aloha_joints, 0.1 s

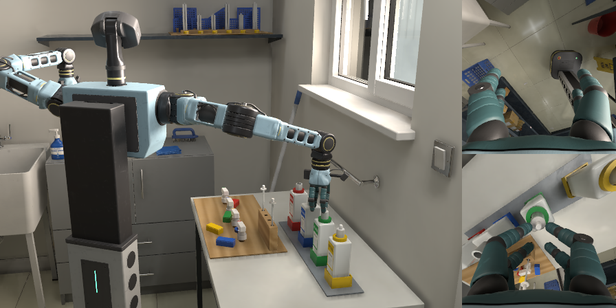R joints 85 126 -105 85 -86 72 -40, 123 -688 209, -1 0 -100, -100 3 1, 19, tips 19 -17 131, 19 18 131, -19 17 131, -19 -17 131. L joints 28 112 -14 118 115 -95 111, 341 409 436, 0 0 -100, 0 -100 0, 112, tips 19 66 131, 19 -66 131, -19 -66 131, -19 66 131. Torso joints 833. Base. Camera -1424 -888 840, 91 30 -28, 31 -95 0
[0.495, 1.953, -0.240, 2.054, 2.001, -1.655, 1.932, 1.00, 0.019, 0.066, 0.131, 0.019, -0.066, 0.131, -0.019, -0.066, 0.131, -0.019, 0.066, 0.131, 1.490, 2.205, -1.838, 1.491, -1.505, 1.249, -0.703, 0.17, 0.019, -0.017, 0.131, 0.019, 0.018, 0.131, -0.019, 0.017, 0.131, -0.019, -0.017, 0.131, 0.833, 0.000, 0.000, 0.000]

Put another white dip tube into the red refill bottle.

[0.496, 1.954, -0.242, 2.054, 2.001, -1.655, 1.932, 1.00, 0.019, 0.066, 0.131, 0.019, -0.066, 0.131, -0.019, -0.066, 0.131, -0.019, 0.066, 0.131, 1.471, 2.222, -1.788, 1.516, -1.503, 1.284, -0.694, 0.16, 0.019, -0.018, 0.131, 0.019, 0.018, 0.131, -0.019, 0.018, 0.131, -0.019, -0.018, 0.131, 0.833, 0.000, 0.000, 0.000]
